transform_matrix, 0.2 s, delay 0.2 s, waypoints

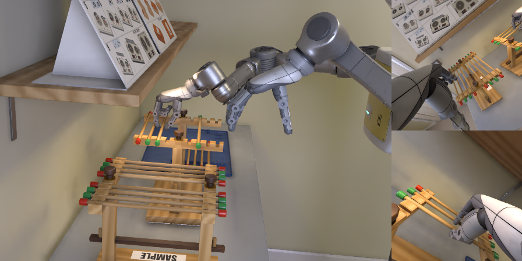R 796 -59 287, 21 0 -98, 98 2 21, 6, tips 16 35 135, 17 66 136, 7 48 75, -11 43 70. L 519 431 461, 0 0 -100, -100 0 0, 104, tips 9 10 133, 25 -112 135, 6 -113 135, -11 -113 131. Base. Camera 616 1404 755, 4 -95 -31, -100 -7 6
right matrix: -0.014 0.977 0.214 0.796 1.000 0.015 -0.004 -0.059 -0.007 0.214 -0.977 0.287; gripper: 0.006; thumb: 0.016 0.035 0.135; index: 0.017 0.066 0.136; middle: 0.007 0.048 0.075; ring: -0.011 0.043 0.070
left matrix: 0.000 -1.000 -0.002 0.519 -1.000 0.000 -0.002 0.431 0.002 0.002 -1.000 0.461; gripper: 0.104; thumb: 0.009 0.010 0.133; index: 0.025 -0.112 0.135; middle: 0.006 -0.113 0.135; ring: -0.011 -0.113 0.131
base: 0.000 0.000 0.000

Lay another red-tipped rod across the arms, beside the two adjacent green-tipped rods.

right matrix: -0.025 0.978 0.207 0.793 1.000 0.024 0.007 -0.060 0.002 0.207 -0.978 0.304; thumb: 0.016 0.035 0.134; index: 0.016 0.067 0.136; middle: 0.007 0.048 0.076; ring: -0.011 0.044 0.071
left matrix: 0.000 -1.000 -0.001 0.519 -1.000 0.000 -0.001 0.430 0.001 0.001 -1.000 0.461
